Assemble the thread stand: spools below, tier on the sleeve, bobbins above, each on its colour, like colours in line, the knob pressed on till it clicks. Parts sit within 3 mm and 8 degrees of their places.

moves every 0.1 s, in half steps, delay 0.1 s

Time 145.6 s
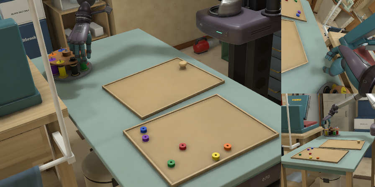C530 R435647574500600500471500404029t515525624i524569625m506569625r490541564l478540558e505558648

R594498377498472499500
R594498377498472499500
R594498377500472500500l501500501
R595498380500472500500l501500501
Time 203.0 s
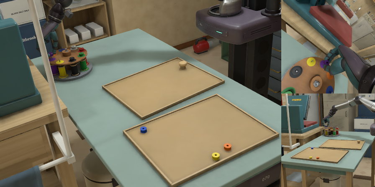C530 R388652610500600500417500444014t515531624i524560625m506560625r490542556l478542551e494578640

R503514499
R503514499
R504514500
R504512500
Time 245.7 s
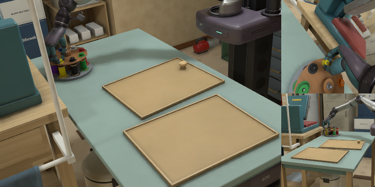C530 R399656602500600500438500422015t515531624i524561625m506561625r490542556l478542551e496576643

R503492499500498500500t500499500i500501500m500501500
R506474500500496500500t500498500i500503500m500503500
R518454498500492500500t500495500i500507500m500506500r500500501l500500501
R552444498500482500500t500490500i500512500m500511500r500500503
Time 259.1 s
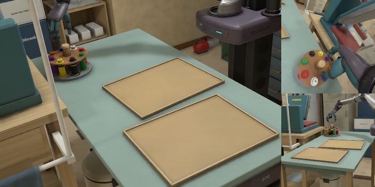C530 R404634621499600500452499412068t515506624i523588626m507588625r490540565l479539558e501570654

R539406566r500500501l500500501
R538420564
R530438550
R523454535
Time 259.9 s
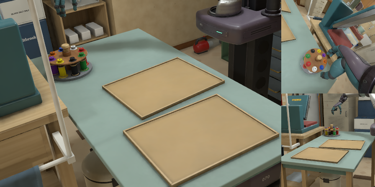C530 R412615634500600500452499412070t515504624i523589626m507589625r490540566l478539559e510559660

hold
hold
hold
hold
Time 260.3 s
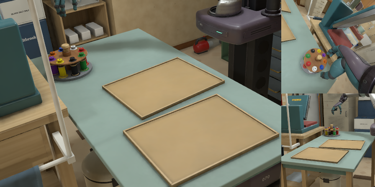C530 R412615635500600500452499412070t515504624i523589626m507589625r490540566l478539559e510559660

hold
hold
hold
hold
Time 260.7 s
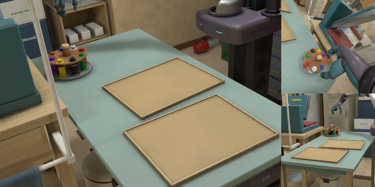C530 R412615635500600500452499412070t515504624i523589626m507589625r490540566l478539559e510559660

done
